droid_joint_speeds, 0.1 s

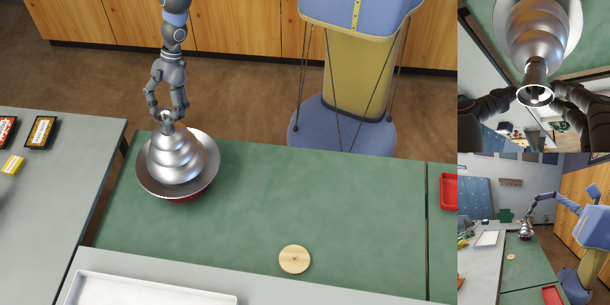R joints 122 44 -116 106 -68 -5 64, 878 -289 373, 47 -4 -88, 7 100 -1, 47, tips 0 -35 176, 15 35 178, -15 35 178. Torso joints 653. Base. Camera 1595 496 1560, -46 -36 -81, -50 86 -10

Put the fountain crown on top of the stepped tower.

[-0.03, -0.01, 0.00, -0.05, -0.01, 0.05, -0.03, 0.79, 0.000, 0.000, 0.000, 0.000, 0.000, 0.000, 0.000, 0.000, 0.000, 0.001, 0.000, 0.000, 0.00]
